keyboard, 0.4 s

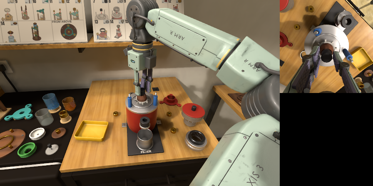R 8 281 429, 0 100 0, -71 0 -70, 30. Base. Head -1 35. Camera 476, 0 57 82, 100 0 0

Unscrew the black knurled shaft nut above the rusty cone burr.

> e51
